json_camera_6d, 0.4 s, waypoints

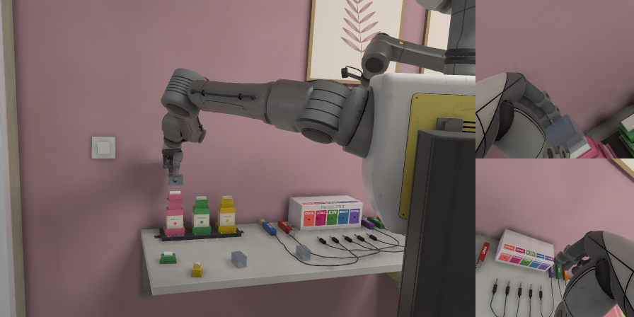R 386 -103 1338, -4 98 17, 13 -16 98, 104, tips 9 -10 133, 25 112 135, 7 113 135, -11 113 131. L -231 68 1533, -4 99 17, 28 17 -94, 25, tips 15 -28 134, 25 -69 135, 7 -69 136, -11 -46 60. Camera 563, 5 -98 -17
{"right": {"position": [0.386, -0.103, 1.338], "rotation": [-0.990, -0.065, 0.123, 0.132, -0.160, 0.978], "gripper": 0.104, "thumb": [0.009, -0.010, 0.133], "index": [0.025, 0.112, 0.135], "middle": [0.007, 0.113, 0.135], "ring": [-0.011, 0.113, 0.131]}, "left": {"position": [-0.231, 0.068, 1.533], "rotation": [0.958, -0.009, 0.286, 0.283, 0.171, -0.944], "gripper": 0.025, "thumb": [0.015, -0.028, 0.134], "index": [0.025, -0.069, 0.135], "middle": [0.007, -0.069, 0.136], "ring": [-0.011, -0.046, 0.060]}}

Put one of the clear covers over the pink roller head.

{"right": {"position": [0.386, -0.103, 1.338], "rotation": [-0.990, -0.065, 0.123, 0.132, -0.160, 0.978], "gripper": 0.104, "thumb": [0.009, -0.010, 0.133], "index": [0.025, 0.112, 0.135], "middle": [0.007, 0.113, 0.135], "ring": [-0.011, 0.113, 0.131]}, "left": {"position": [-0.232, 0.091, 1.535], "rotation": [0.958, -0.001, 0.287, 0.284, 0.167, -0.944], "gripper": 0.010, "thumb": [0.018, -0.065, 0.119], "index": [0.023, -0.051, 0.129], "middle": [0.005, -0.048, 0.126], "ring": [-0.011, -0.046, 0.060]}}
